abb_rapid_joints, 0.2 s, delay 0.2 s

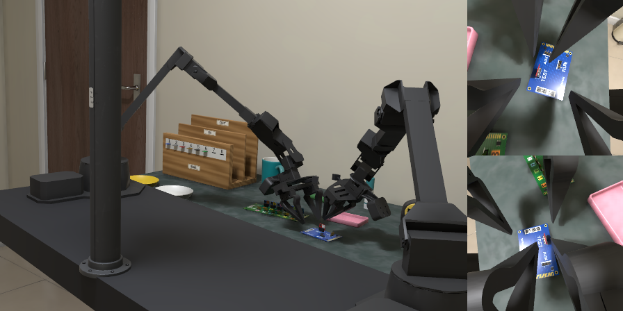R joints 44 48 68 34 45 111, 439 14 810, -1 55 -84, 100 3 1, 18. L joints 40 38 90 41 36 104, 421 63 796, 2 -52 -85, -100 -7 2, 66. Camera -690 -840 1230, 67 72 -19, 74 -67 4
T_ROB_R: MoveAbsJ [44.4,48.4,68.2,34.3,44.5,111.3], vmax, fine, tool0;
T_ROB_R: g_MoveTo 18.2;
T_ROB_L: MoveAbsJ [40.1,38.5,90.3,40.8,36.2,104.0], vmax, fine, tool0;
T_ROB_L: g_MoveTo 66.0;

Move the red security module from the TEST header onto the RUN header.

T_ROB_R: MoveAbsJ [44.7,50.7,66.4,36.0,44.3,110.8], vmax, fine, tool0;
T_ROB_L: MoveAbsJ [41.4,41.9,88.8,40.7,34.6,101.8], vmax, fine, tool0;
